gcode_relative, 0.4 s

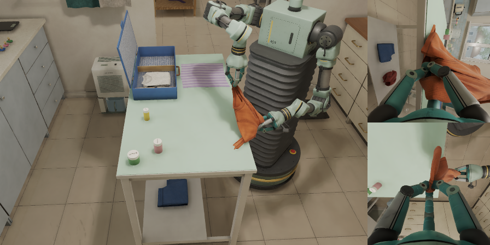R 552 1 1091, 4 1 -100, -25 97 0, 1, tips 0 -5 147, 7 7 148, -8 6 149. L 533 143 866, 83 -46 -32, 48 29 83, 17, tips 0 -9 142, -17 -6 138, -12 20 144. Base. Camera 1562 593 1855, -56 -50 -66, -66 75 -1

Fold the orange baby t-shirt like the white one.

T1 G91 G1 X-0.3 Y0.3 Z-0.5 A0.0 B0.0 C0.0 S48.8
T2 G91 G1 X16.3 Y-2.2 Z-1.2 A0.7 B0.2 C1.0 S53.8
